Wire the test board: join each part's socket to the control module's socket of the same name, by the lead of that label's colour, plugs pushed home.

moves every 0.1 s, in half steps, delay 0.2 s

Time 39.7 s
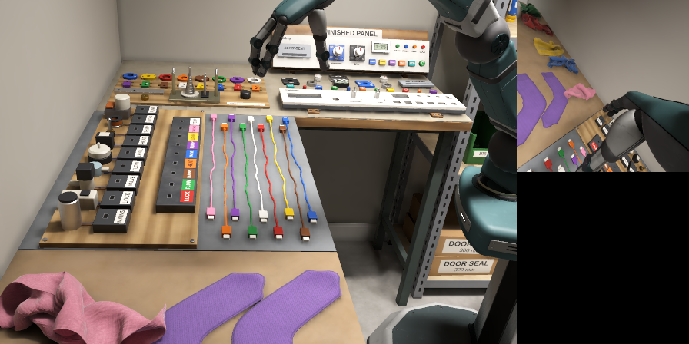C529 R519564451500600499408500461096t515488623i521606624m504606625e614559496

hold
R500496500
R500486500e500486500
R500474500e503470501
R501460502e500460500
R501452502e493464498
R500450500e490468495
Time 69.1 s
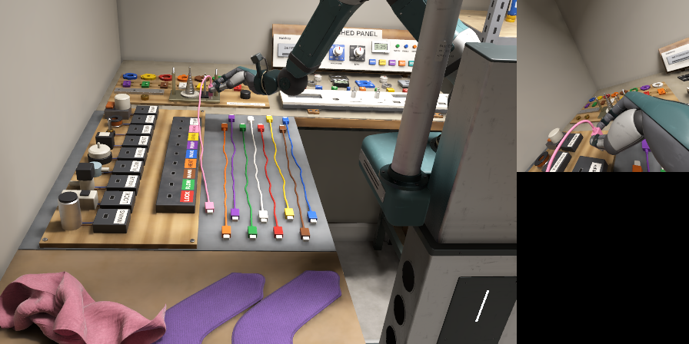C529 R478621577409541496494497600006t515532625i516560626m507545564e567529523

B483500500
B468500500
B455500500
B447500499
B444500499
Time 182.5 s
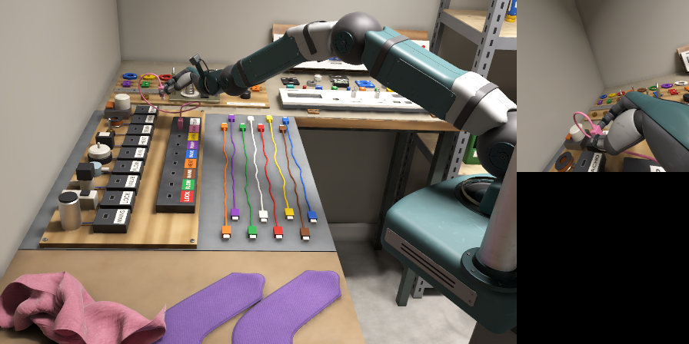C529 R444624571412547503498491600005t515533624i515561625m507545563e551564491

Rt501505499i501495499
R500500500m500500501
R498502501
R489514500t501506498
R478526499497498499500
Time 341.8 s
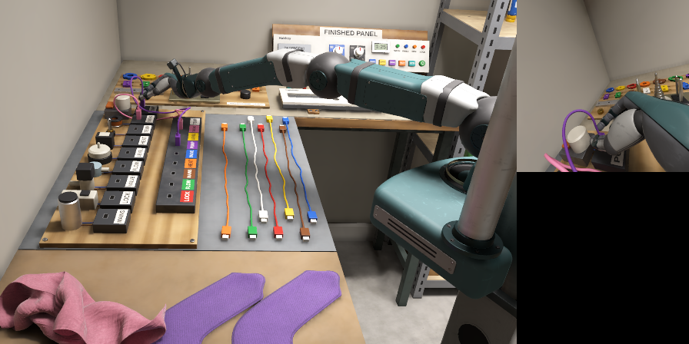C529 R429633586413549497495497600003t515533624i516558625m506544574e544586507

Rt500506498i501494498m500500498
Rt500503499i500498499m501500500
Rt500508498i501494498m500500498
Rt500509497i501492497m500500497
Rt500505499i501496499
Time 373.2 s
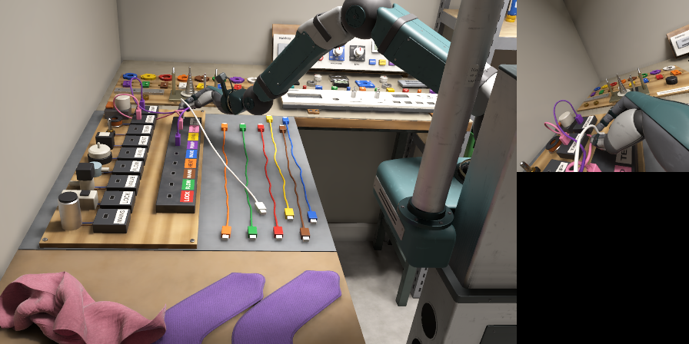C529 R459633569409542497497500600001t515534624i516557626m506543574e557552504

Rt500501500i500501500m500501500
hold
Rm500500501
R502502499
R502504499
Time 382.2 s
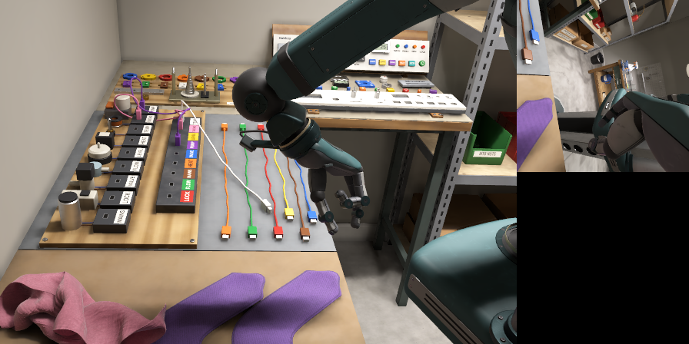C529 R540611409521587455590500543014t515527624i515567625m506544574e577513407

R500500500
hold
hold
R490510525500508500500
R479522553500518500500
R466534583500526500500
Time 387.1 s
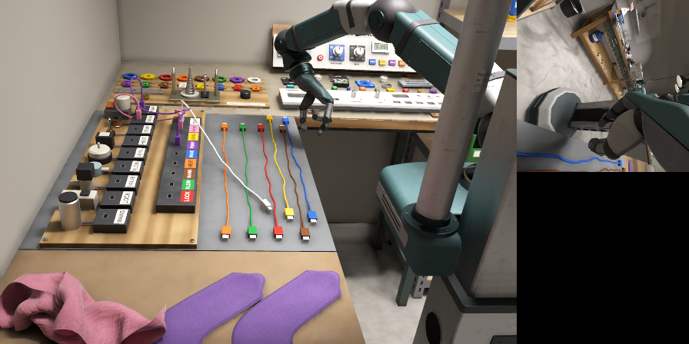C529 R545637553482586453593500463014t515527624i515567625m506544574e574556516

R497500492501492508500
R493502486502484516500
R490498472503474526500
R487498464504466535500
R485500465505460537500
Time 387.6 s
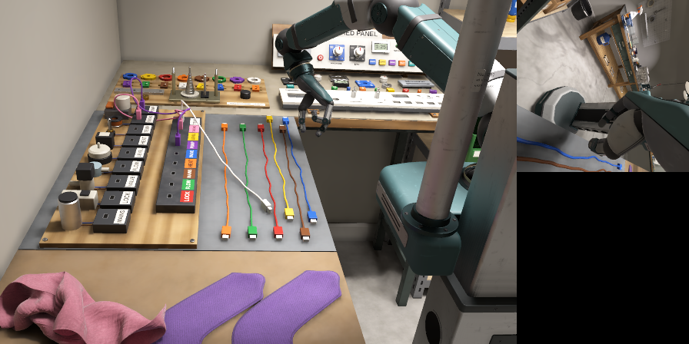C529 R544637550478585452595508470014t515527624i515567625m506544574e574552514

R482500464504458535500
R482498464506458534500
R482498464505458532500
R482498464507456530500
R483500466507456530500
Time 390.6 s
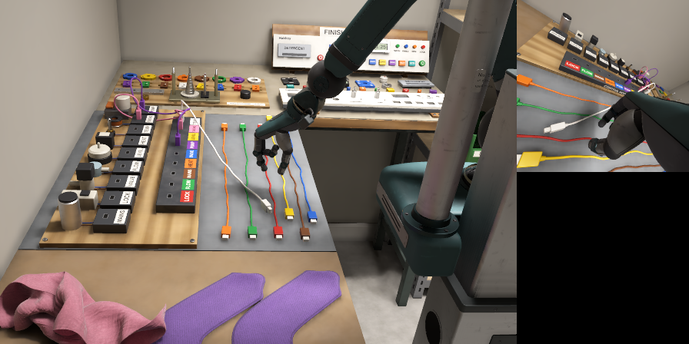C529 R516636492506600499408506539014t515527624i515567625m506544574e588510464

R487500458531458514500
R487500458531458514500
R487500458531460514500
R487502458533460514500
R487502460533462514500
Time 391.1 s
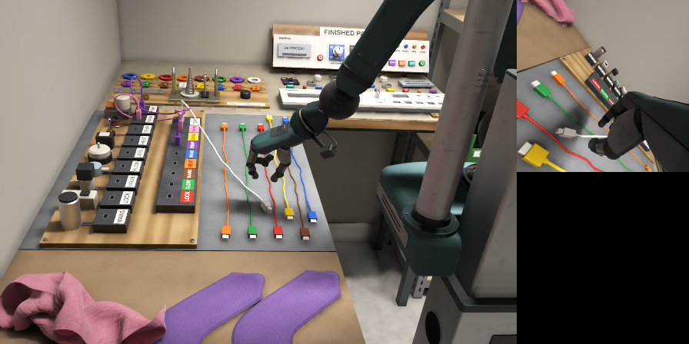C529 R512635484491597524401490503014t515527624i515567625m506544574e587510461

R489502464528468513500
R492502471523476511500
R496502484513486506500
hold
hold
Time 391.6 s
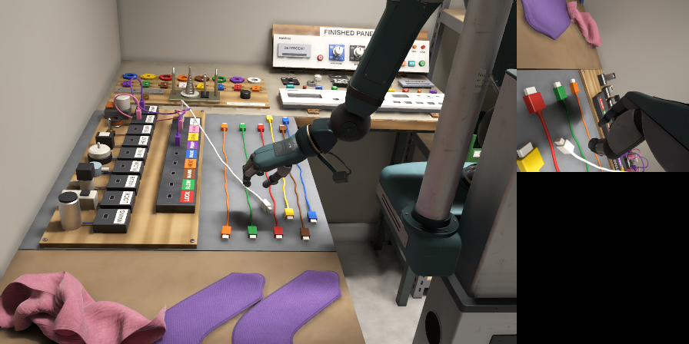C529 R509635476471586543406483471014t515527624i515567625m506544574e583511459

hold
B496500500
B485500500
B469500500
B455500500
R500498496 B447500500
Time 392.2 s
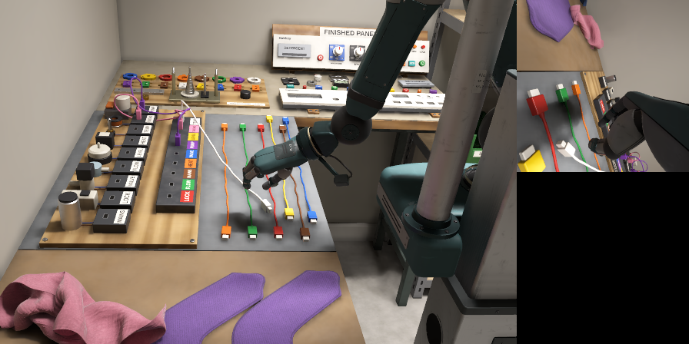C529 R509636472471586543406483470014t515527624i515567625m506544574e582512452

B446500500
B451500500
B460500500
B475500500
B491500498
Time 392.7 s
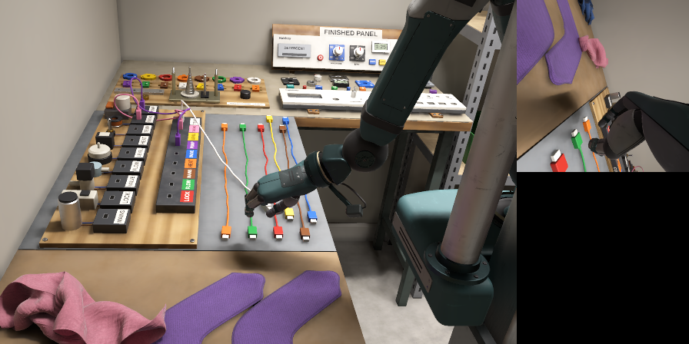C529 R511635447471585543406483470014t515527624i515567625m506544574e584511430

B503500490
B510500476
B515500460
R501500502 B520499447
R501500504 B523499437
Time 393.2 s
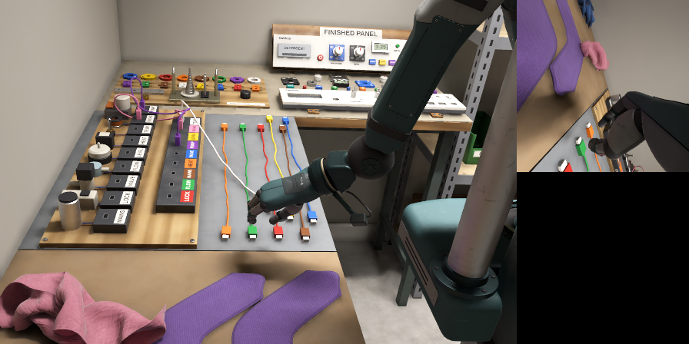C529 R512635446472585544405483473014t515527624i515567625m506544574e585511426

B525498431
R502498499500500500500 B527498427
B527498429
B525498433
B522499439
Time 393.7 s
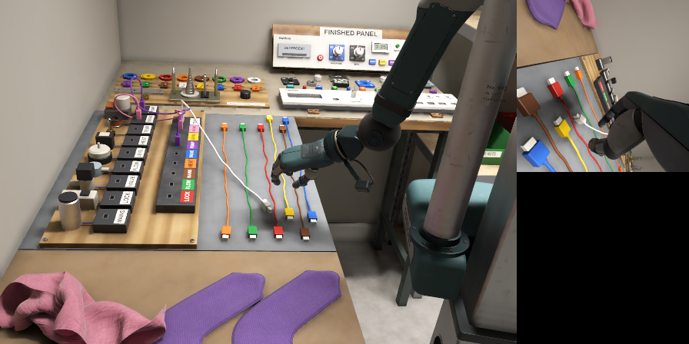C529 R527635483484585549402483496014t515527624i515567625m506544574e593511447

B518499450
R499500498 B514499461
B509499476
B504500492
R499500498 B504500508
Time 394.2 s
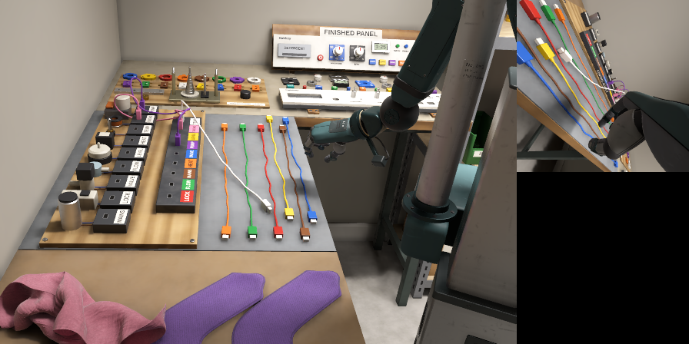C529 R547635513495586552403483518014t515527624i515567625m506544574e604511464

B508500524
R500500500 B514500539
B518501552
R497500499 B522501562
R497500499500500500500 B525501569
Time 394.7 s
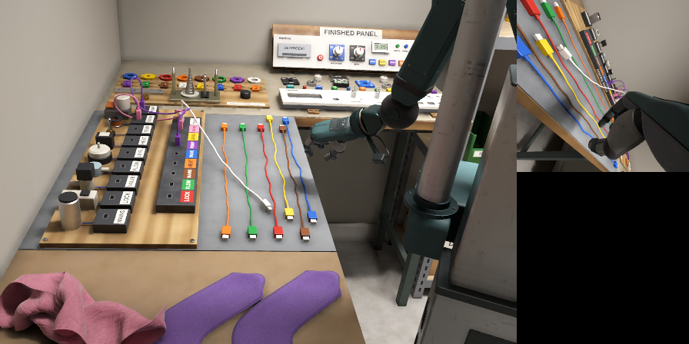C529 R544635512492585551402483513014t515527624i515567625m506544574e603511465

B526501572
B527502574
B526502572
B523501564
B519501554
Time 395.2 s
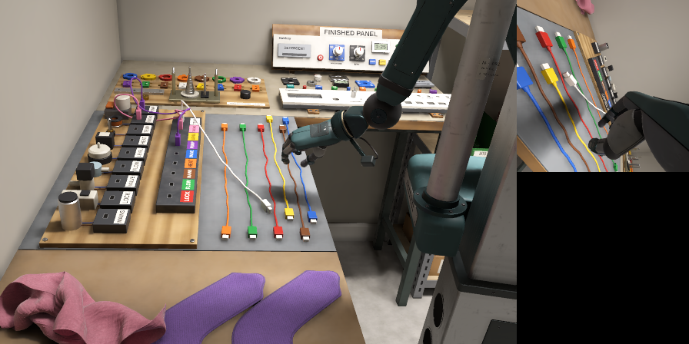C529 R528635500478586547403483485014t515527624i515567625m506544574e597512472

B515501542
B510500528
R501500502 B504500511
hold
R502498499
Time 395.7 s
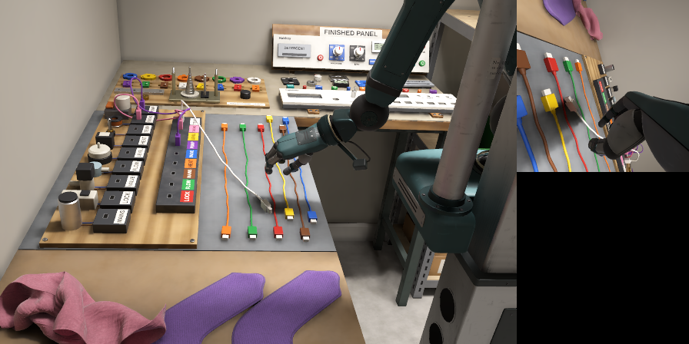C529 R520635491471586543406483470014t515527624i515567625m506544574e594512474

hold
R501500502
hold
hold
R489502476500492500500
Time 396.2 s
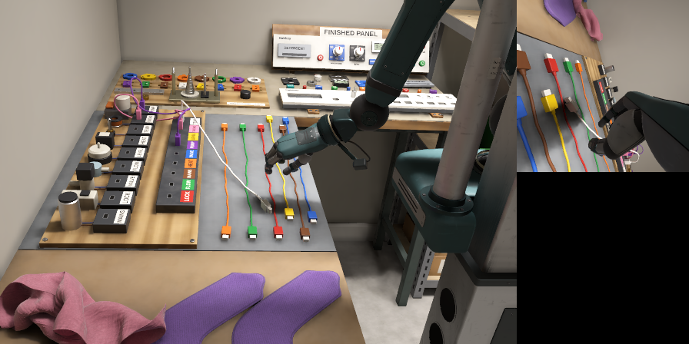C529 R520635491471585543406483470014t515527624i515567625m506544574e594511474

R479502450500486500500
R475504439502484499500
R477504442503484501500
R484502463501490502500
hold
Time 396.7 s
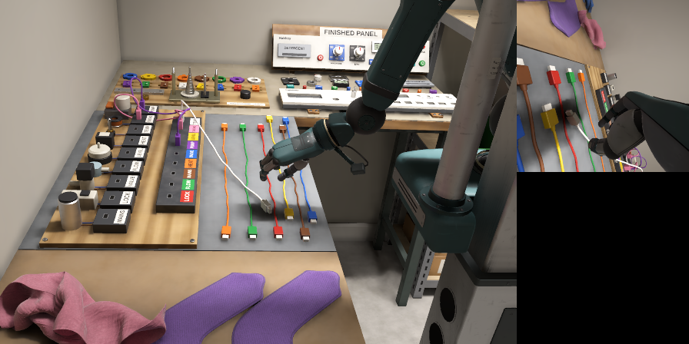C529 R517636483468585541409484462014t515527624i515567625m506544574e592512471

hold
hold
hold
hold
R513510501501498487500t500502500i500498500
R525520504502498476500t501507499i501493499m500500498
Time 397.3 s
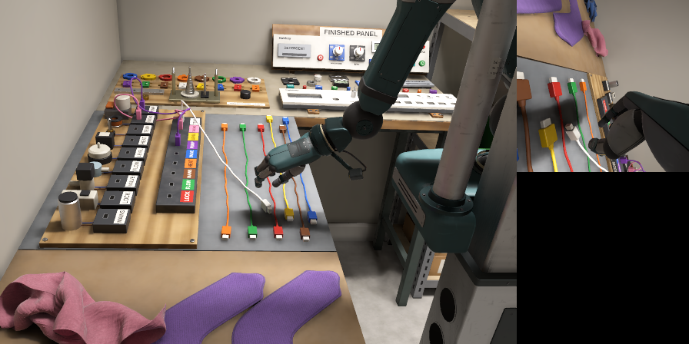C529 R514636478465585540411483458014t515527624i515567625m506544574e591513470

R527524505500498472500t500502500i500498500m500500499
R525526504501498474500t500507498i500493498m500500498
R516530503500498483500t500501500i500499500m500500501
R506530500t501506498i501494498m500500499
R494516496500500506500t500496501i500504501m500500502
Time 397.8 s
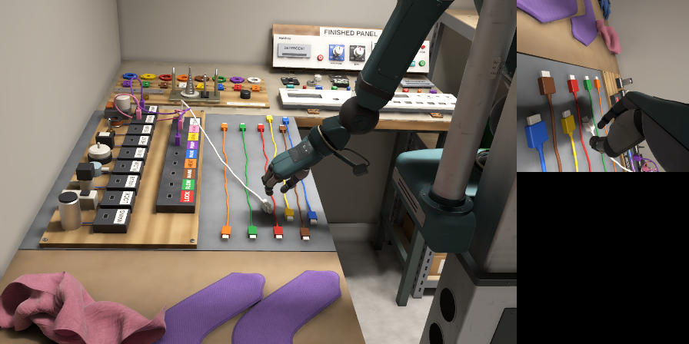C529 R520641479481589540410500457007t515531624i516562625m506544573e591512470

R486504492499500513500i499504501
R484498491497502516500
R484500491497502516500
R484504491498502518500
R484508491495502517500
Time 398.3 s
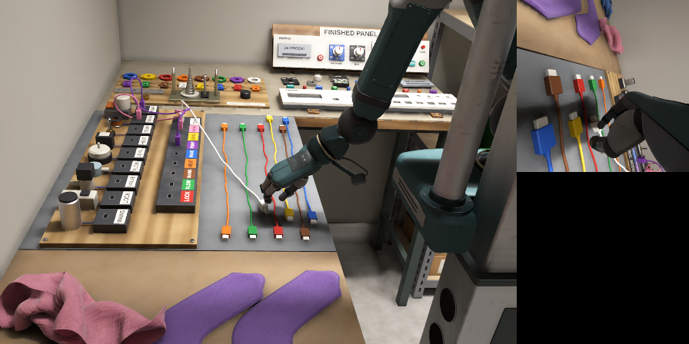C529 R518645478475589539410494457009t515530624i515563625m506543574e585516470

R484512491496500512500
R484512491498500507500
R486510492
R489506493498500501500
R492510496499500498500
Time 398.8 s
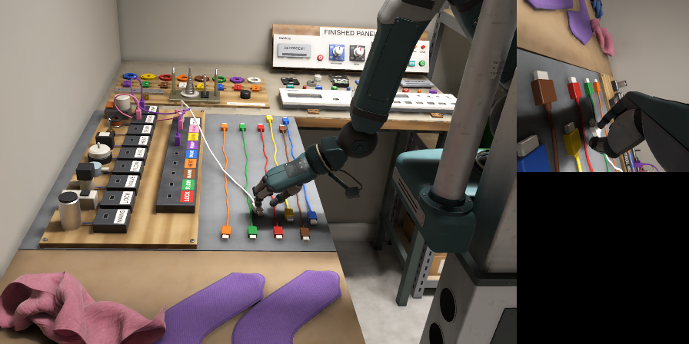C529 R513647475466586537411483458009t515529624i515563625m506544575e579520470

R495512498500498496500
R500510500i500499500
hold
hold
Rt500504500i501499500
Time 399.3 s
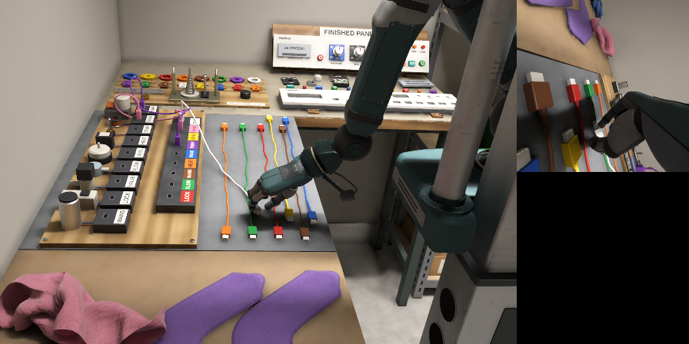C529 R512648475466587537411483458011t515529624i515566625m506544575e578521469

hold
Ri500499500
Rt500503500i500499500
Rt499503501
hold
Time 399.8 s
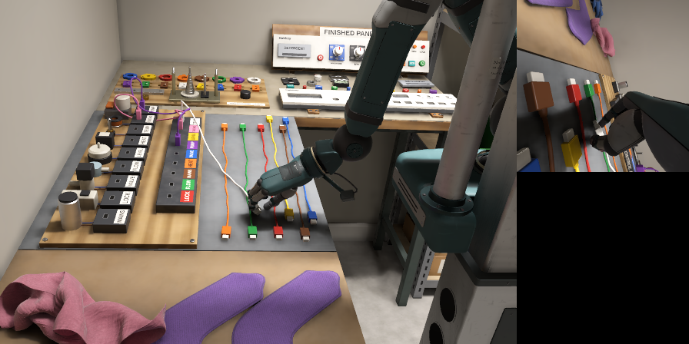C529 R512648474466587537411483458008t516533624i515566626m506544575e578521469

Rt500504500
Rt500506500
Rt500506500
Rt500505500
Rt500503499i501494499m500500499
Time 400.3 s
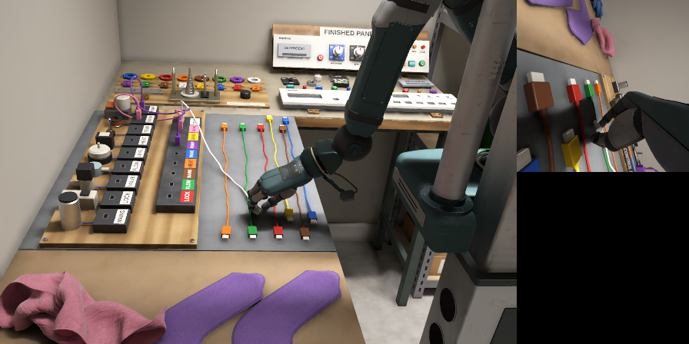C529 R512648474466587537411483458002t515539625i515567626m506544575e578521469

Rt501506497i502490498m500500498
Rm500500497
Rm500500497
Rm500500497
Rm500500497
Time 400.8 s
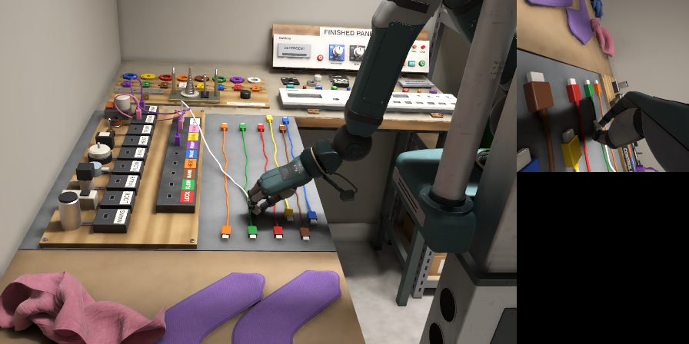C529 R512648474466587537411483458000t515541624i515567626m507544573e578521469

hold
hold
R503500501
R503492501
R503476503
R503458509500502500500
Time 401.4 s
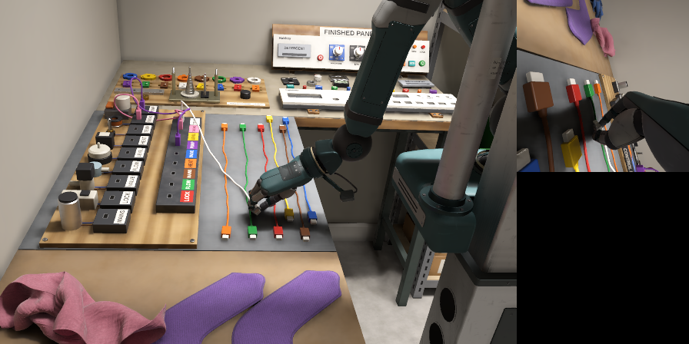C529 R512648474467587537411484458000t515541624i515567626m507544569e578521469

R504450535500508500500m500500499
R505452566500516500500t500502499i500498499
R506460592500522500500t499498502i499500501m500500506
R507468606500526500500
R507472612500526500500i500499501
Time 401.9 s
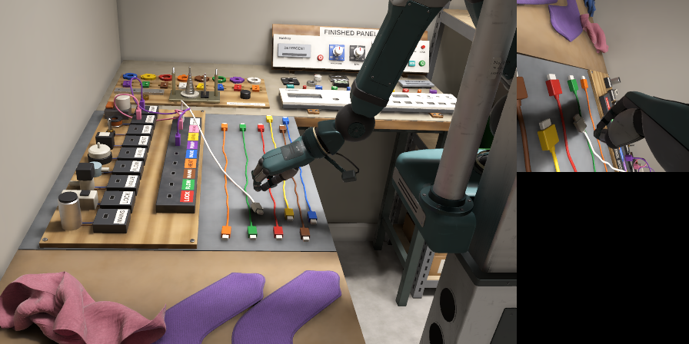C529 R513638482469587539408484463000t516545622i516558624m507544568e588514471

R508474614502526499500i500497500
R510474614502526499500i500496500
R508482574i500496500
Ri500496500
R503500508500502500500i500495500
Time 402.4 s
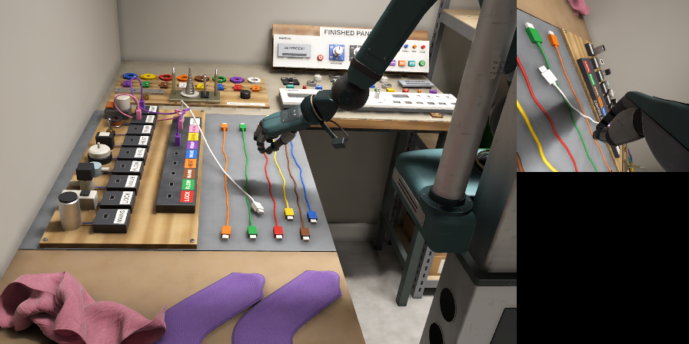C529 R515630510479587545402484486000t515543624i516557625m507544574e595511479

Rt501503499i501497499
Rt501508497i501492497m500500497
R500500500t501505498i501495498
Rt500504499i500498499m500500497
Rt500502499i500501500m499500500
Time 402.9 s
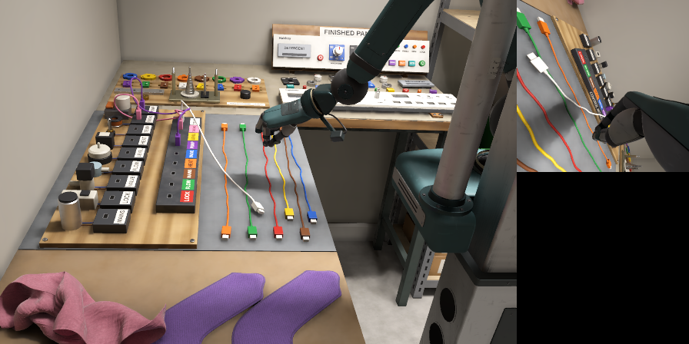C529 R515630514481587545402484489000t515541625i517551625m507544573e596511480

hold
Rm500500502
hold
Ri500501500
Rm500500501
